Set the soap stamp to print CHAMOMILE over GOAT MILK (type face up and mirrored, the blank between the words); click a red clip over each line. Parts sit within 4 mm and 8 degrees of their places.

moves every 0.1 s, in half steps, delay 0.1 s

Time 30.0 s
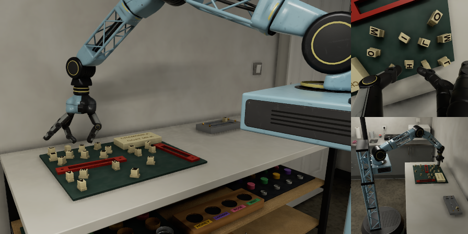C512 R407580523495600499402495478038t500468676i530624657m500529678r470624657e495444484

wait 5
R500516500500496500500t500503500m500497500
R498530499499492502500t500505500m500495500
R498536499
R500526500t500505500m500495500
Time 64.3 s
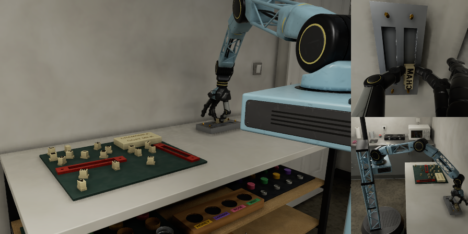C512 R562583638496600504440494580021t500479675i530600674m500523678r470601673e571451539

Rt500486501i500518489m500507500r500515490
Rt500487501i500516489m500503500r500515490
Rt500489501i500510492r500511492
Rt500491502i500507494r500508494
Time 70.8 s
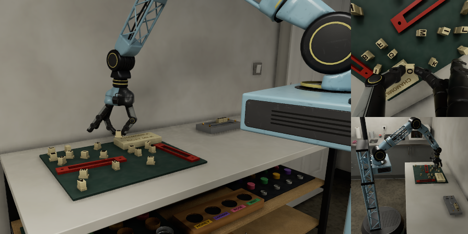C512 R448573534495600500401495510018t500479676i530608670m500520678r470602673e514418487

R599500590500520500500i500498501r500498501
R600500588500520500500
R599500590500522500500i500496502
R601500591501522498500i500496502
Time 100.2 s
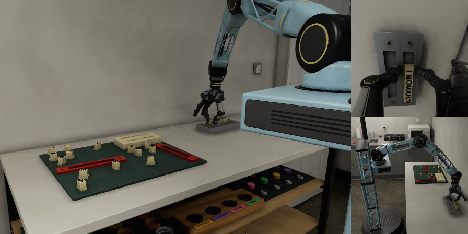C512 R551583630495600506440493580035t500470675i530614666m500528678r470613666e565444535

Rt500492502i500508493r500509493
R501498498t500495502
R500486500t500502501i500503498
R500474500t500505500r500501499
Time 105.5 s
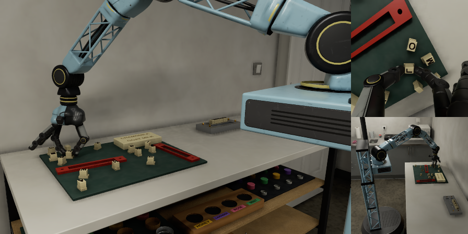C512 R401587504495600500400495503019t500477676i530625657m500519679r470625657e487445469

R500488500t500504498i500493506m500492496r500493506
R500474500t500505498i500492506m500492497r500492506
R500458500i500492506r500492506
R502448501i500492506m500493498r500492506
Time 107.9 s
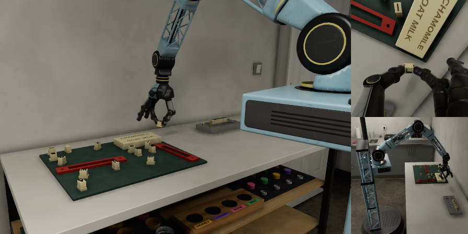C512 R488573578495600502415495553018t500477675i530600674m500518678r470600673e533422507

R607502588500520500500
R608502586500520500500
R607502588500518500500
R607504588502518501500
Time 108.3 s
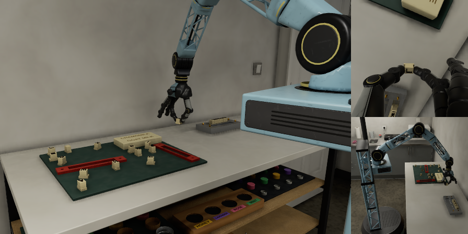C512 R511573597496600503423495564018t500477675i530600674m500518678r470600673e544426517

R607504588502518501500
R608502586501518498500
R600502581501518498500e542536538
R590502571502516501500e539536535
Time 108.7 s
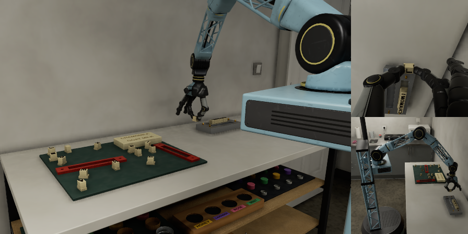C512 R533574615497600504432495573018t500477675i530600674m500518678r470600673e555433526

R571502556502512501500
R552500541501508498500
R527498525501504498500
R512502510
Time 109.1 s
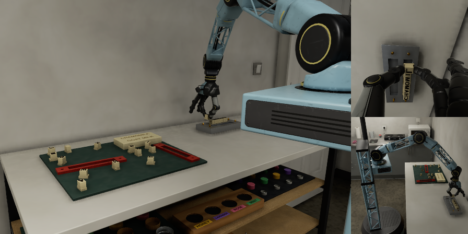C512 R546574627497600504438495578018t500477675i530600674m500518678r470600673e560439531

R505512503
R502522501
R498524499
R498518499
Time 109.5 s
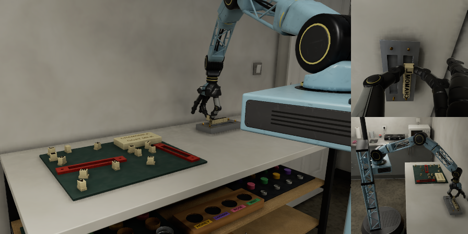C512 R547577628497600504438495579018t500477675i530600674m500518678r470600673e560441532

R499510497
hold
hold
hold
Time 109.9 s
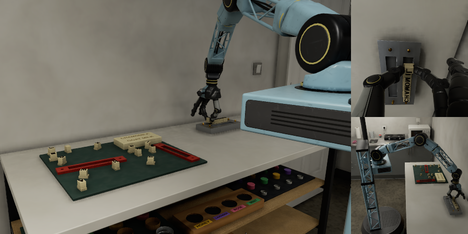C512 R547579627497600504438495579018t500477675i530600674m500518678r470600673e560442532

hold
R503506502499502502500
R506510502497504501500
R506512502
R502508501
R500506500
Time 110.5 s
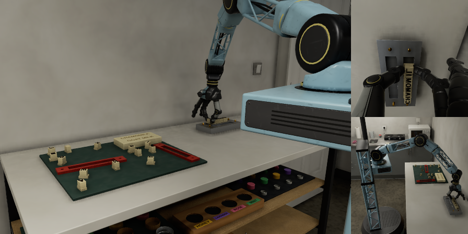C512 R548581628497600503440496580018t500477675i530600674m500518678r470600673e561444533

R502508501
R502510501
R502508501
hold
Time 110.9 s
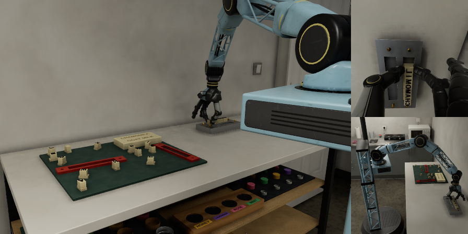C512 R548583628497600503440496580018t500477675i530600674m500518678r470600673e561445534

hold
Rt500503499m500497499
Rt500499500m500499500
Rm500501500
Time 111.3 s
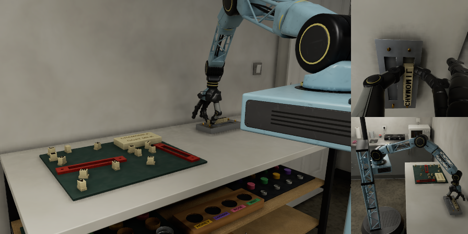C512 R548583628497600503440496580018t500477675i530600674m500519678r470600673e561445534

Rt500499500
Rt500498500m500501499
hold
Rt500493501i500502499m500505500r500502499
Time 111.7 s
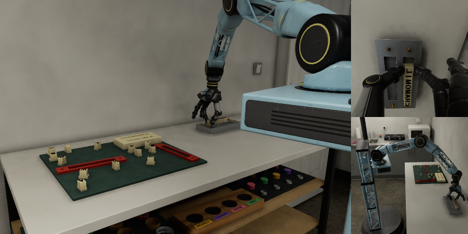C512 R548583628497600503440496580021t500476675i530600674m500520678r470600673e561445534

Rt500489501i500513492m500508500r500512493
Rt500488501i500516490r500518489
Rt500489501i500516489m500505500r500517488
Rt500491501i500512491r500511492
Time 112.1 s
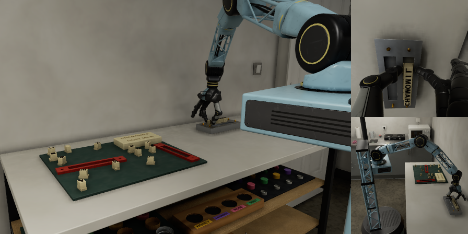C512 R548583628497600503440496580036t500469675i530614666m500527678r470614665e561445534

Ri500508493r500507494
R501498498t500496501i500505496
R500486500t500503500i500502498r500503498
R500474500t500505500i500504496
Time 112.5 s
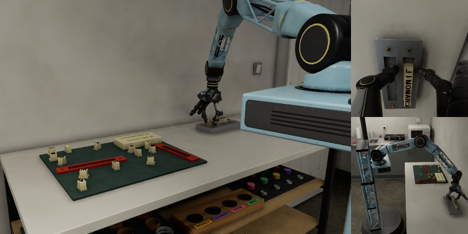C512 R548583628497600503440496580044t500462676i530621660m500529678r470623658e561445534

R500464500t500506500
R494464494500498500500i500504496
R488474485
R474486466500494500500
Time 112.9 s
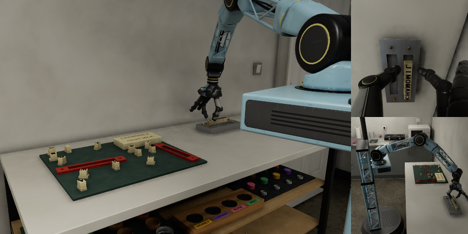C512 R548576627497600503439496579038t500468676i530622660m500529678r470625657e561440531

R458490444500490500500
R440494420500486500500
R428496402500484500500
R419498391498480499500
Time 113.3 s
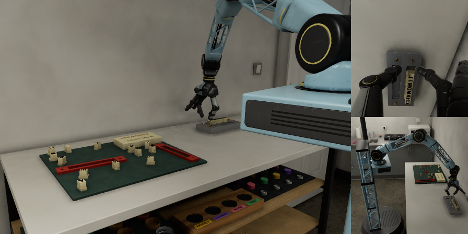C512 R538574614496600503433495574037t500469676i530622660m500529678r470625657e555429524

R416498387498480499500
R416498387500480500500
R417500390500480500500
R417500390498480499500
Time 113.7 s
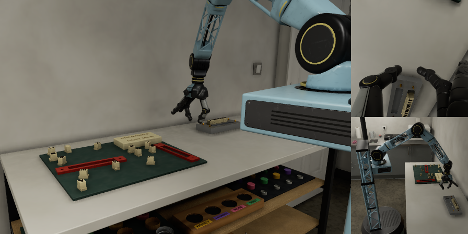C512 R521574591496600504423495564037t500469676i530622660m500529678r470625657e547419513

R417500390498482499500e449470447
R418500388498482499500
R418498388500480500500
R418500388497480501500
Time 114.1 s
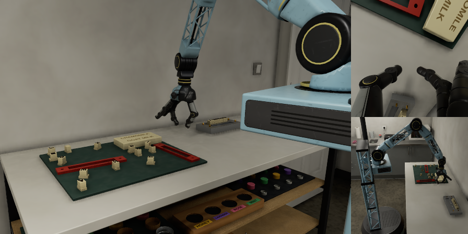C512 R504574567496600503415495553037t500469676i530622660m500529678r470625657e537412502

R417500390497480501500
R415504389500482500500
R415504389500482500500
R416504387500480500500
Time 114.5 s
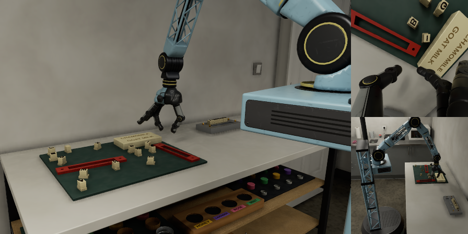C512 R487575544496600502409495540037t500469676i530622660m500529678r470625657e528409490

R417506390500480500500
R418508388497480501500
R416508387497480501500
R420508389500480500500e447504436
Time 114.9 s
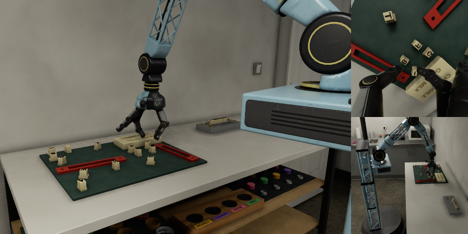C512 R470576520495600501404495527037t500469676i530622660m500529678r470625657e518409479

R418508388500482500500e445506430
R416508387500482500500
R417510390500480500500
R417508390499480502500
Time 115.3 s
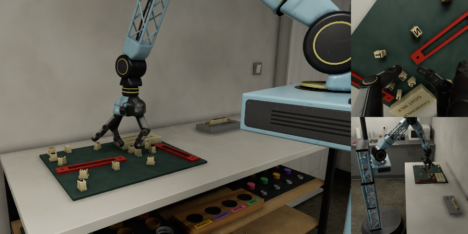C512 R453578497496600501401495513037t500469676i530622660m500529678r470625657e507411464

R418506388499480502500
R422506393499482502500
R426506401500482500500
R438504416500486500500
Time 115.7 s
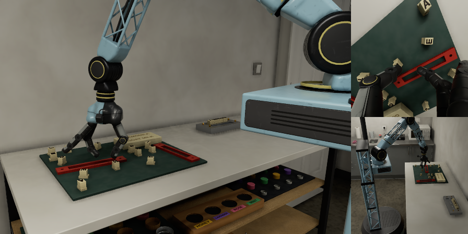C512 R437579474495600500400495499037t500469676i530622660m500529678r470625657e499414451

R452502435501488503500
R470502459
R485500478499496502500
R494500494
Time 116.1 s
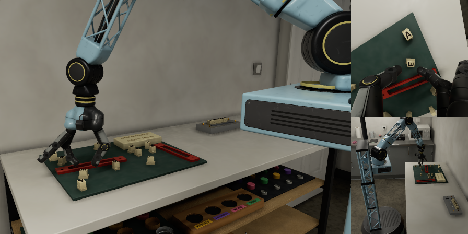C512 R428580462495600500400495492037t500469676i530622660m500529678r470625657e495416445

hold
hold
hold
hold
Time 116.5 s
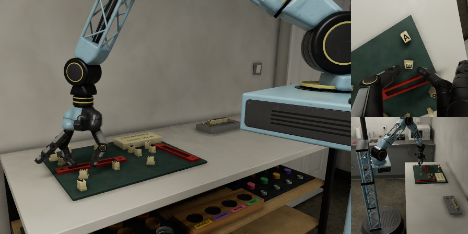C512 R428580461495600499401494492037t500469676i530622660m500529678r470625657e495416446

hold
R500516500500504500500t500504500i500503497m500497500
R497530501500506500500t500505500m500496500
R497536501501506498500t500505500m500496500
R500526500t500505500m500496500
R501514498t500505500m500496500
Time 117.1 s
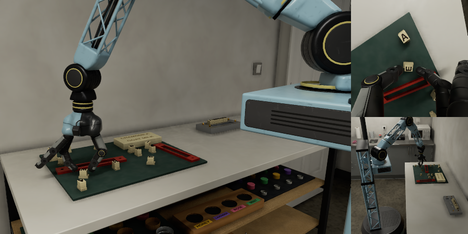C512 R427586461495600500400495495029t500473676i530621661m500525678r470625657e492421445

Rt500505500m500496500
Rt500505500m500496500
Rt500505500m500496500
Rt500501500m500499500
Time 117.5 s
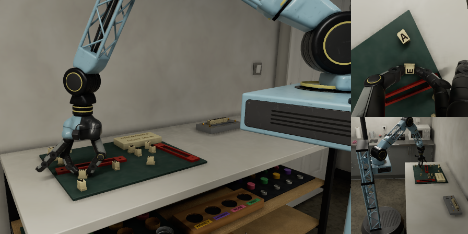C512 R427587461495600500400495495020t500479676i530621661m500521678r470625657e492421445

R500498500t500503498i500503498m500495498r500498501
R500486500t500504498i500498501m500493497r500494505
R500472500i500495504r500493506
R502458501t500505498i500492506m500493498r500492506
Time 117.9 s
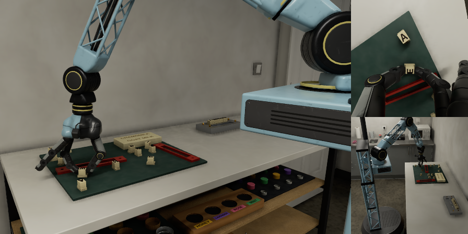C512 R427584461495600500400495495018t500479676i530619662m500520677r470620661e493419445

R503450502i500492506r500492506
R508454510i500492506r500492506
R516462523500504500500t500505499i500492505r500492505
R532474545500508500500i500494504r500492505e525476517
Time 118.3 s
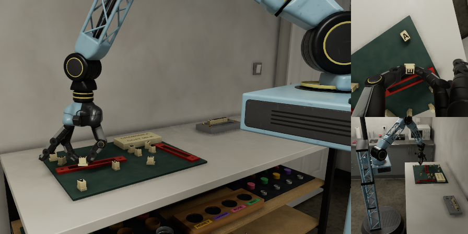C512 R429575463495600500400495496018t500479675i530609669m500521678r470610668e498413445

R549482568500512500500e528476530
R566490589500514500500i500496502r500494503e533480548
R575494605498516499500e535482559
R580498611498518499500
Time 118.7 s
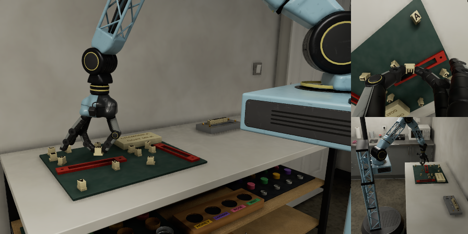C512 R441572481495600500400495506018t500480676i530603672m500521678r470602673e505408454

R581500609500520500500i500497501r500498501
R580500608500520500500
R581500609500518500500
R580500611501518498500
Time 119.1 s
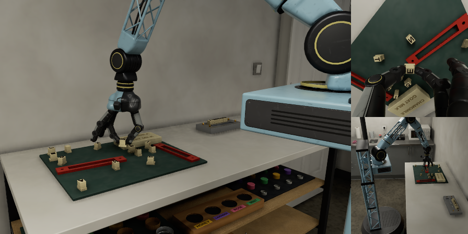C512 R457572504494600501402494520018t500480676i530600673m500521678r470600673e513406468

R580500611501518498500
R580500608500520500500
R581500609500520500500
R580500611500518500500
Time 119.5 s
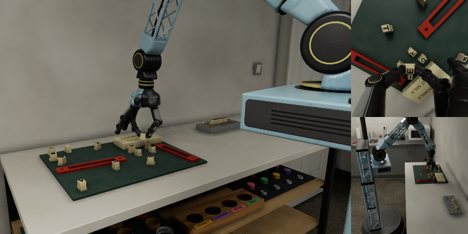C512 R474573527495600502406495533018t500480676i530600673m500521678r470600673e522407481

R579500610500518500500
R580500611501518498500
R581502609501520498500e538516551
R580502608500518500500e538518551
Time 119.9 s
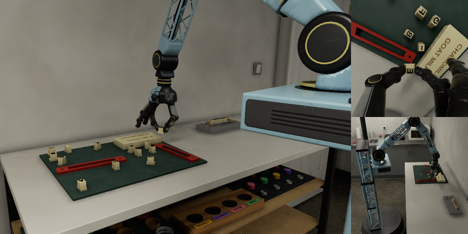C512 R490573550496600502411495545018t500480676i530600673m500521678r470600673e531409494

R580502608502518501500
R581502609502518501500
R581504609500520500500
R580502611500520500500
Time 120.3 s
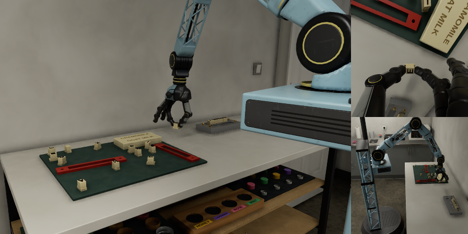C512 R507573573496600502418495557018t500480676i530600673m500521678r470600673e539414505

R580502611503518499500
R580502608503518499500
R580504608502518501500
R581502609502518501500
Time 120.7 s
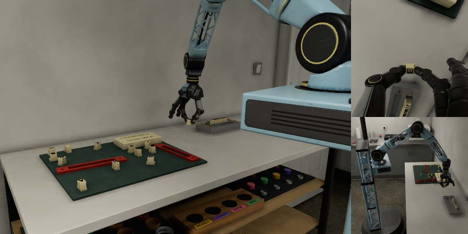C512 R523574596496600503426495567018t500480676i530600673m500521678r470600673e548422516

R581502606500518500500
R575502600501518498500
R565502591503516499500e528550540
R551502572502512501500e521542530
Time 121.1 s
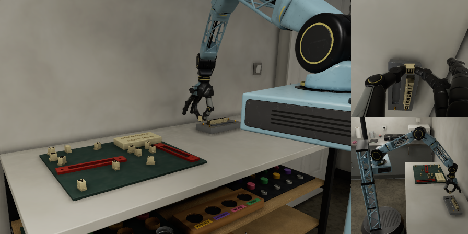C512 R538574617497600503435495576018t500480676i530600673m500521678r470600673e555433526

R538500551502510501500
R522500529
R510502514
R502512504
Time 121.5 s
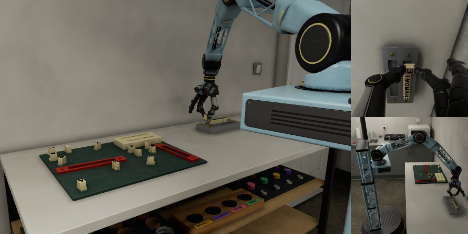C512 R544575625497600504439495579018t500480676i530600673m500521678r470600673e558438530

R500522500
R498524499
R500518500
R500508500
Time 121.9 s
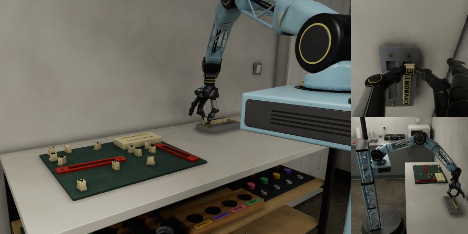C512 R544579625497600504439495579018t500480676i530600673m500521678r470600673e558440531

hold
hold
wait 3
R505504496499502502500
R509508494499504502500
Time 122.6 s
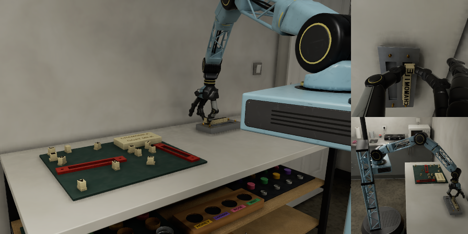C512 R544579625496600504439495579018t500480676i530600673m500521678r470600673e558441531

R508510496
R503506499
R500506500
R500508500
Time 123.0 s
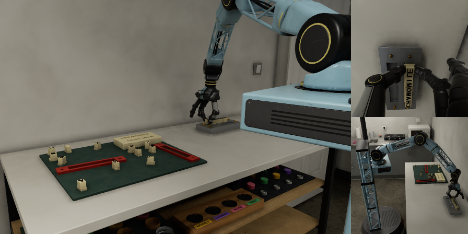C512 R545581624496600504440494580018t500480676i530600673m500521678r470600673e559441532

R501508498
R500508500
R500508500
R500508500
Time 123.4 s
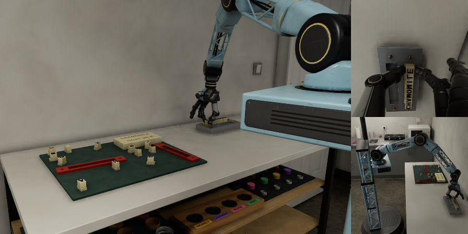C512 R545583624496600504440495580018t500480676i530600673m500521678r470600673e559442532

hold
hold
Rt500502500m500496499
Rt500499500m500499500
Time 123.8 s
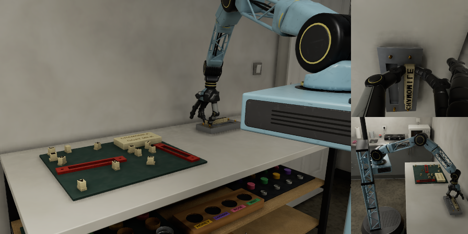C512 R545583624496600504440495580018t500480676i530600673m500521678r470600673e558442532

Rm500501500
Rt500499500
Rt500498500m500501499
hold
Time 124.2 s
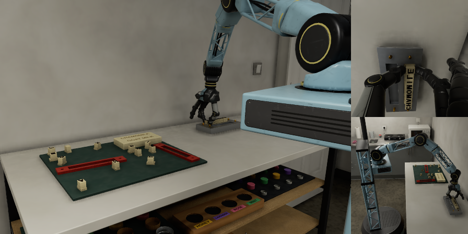C512 R545583624496600504440495580021t500480675i530600673m500523678r470600673e558442532

Rt500493501i500502499m500504500r500502499
Rt500487501i500513493m500508500r500513493
Rt500485501i500518489m500506500r500516490
Rt500485501i500516489m500503500r500516489
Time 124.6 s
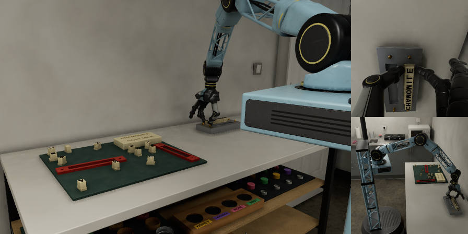C512 R545583625496600504440495580033t500473675i530612667m500529678r470611668e558443532

Rt500488501i500511491m500499500r500512491
Rt500490501i500507494m500499500r500508493
R501500498t500496501i500505496r500504496
R501486498t500498500r500503497
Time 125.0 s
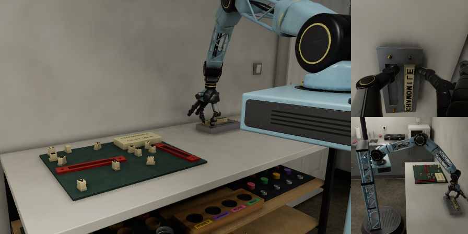C512 R545583624496600504440495580043t500463676i530624658m500529678r470623659e559442532

R500474500t500504500i500498502m500495499r500499501
R500462500t500506499i500494505m500493498r500494505
R494464494500502500500t500501500i500501499m500501500r500501499
R486474486500506500500t500502500i500503497m500504501
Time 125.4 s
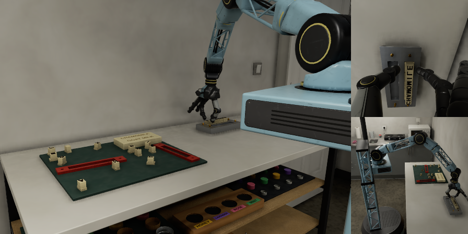C512 R545577624496600504440494580036t500466675i530621660m500525677r470621660e559438530

R470486468500512500500t500500501m500503501r500504497
R453492447498522499500t500503500i500498501m500496500r500499501
R433492427500532500500t500501500i500501499m500501500r500501500
R415496408500538500500i500501499m500501500
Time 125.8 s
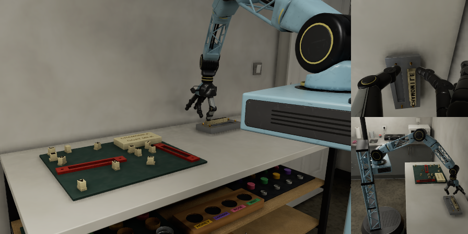C512 R536575614496600504453494588036t500467676i530623658m500526677r470624658e551431524

R407498398500542500500t500502500m500503500r500501499
R406500395498544499500
R406500395498544499500r500501499
R406500395498542499500e409478420
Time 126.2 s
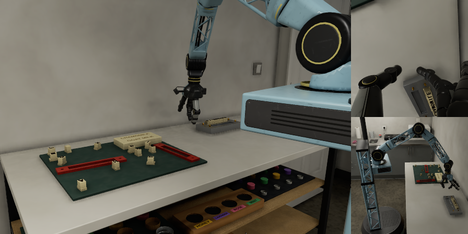C512 R517575592498600505483494598037t500469676i530624657m500529677r470623659e535423509

R405500394498542499500e409484416
R405502394498542499500
R406504395499544497500
R408508396499544497500
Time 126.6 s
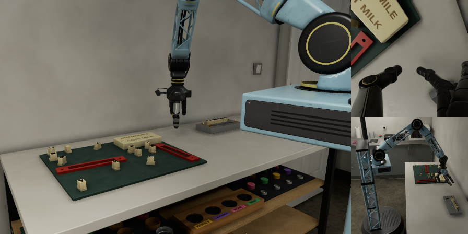C512 R498575570500600505515495599037t500469676i530624657m500529677r470623658e517420492

R404510396500542500500
R405512397500542500500
R408512396498542499500
R405512394498544499500
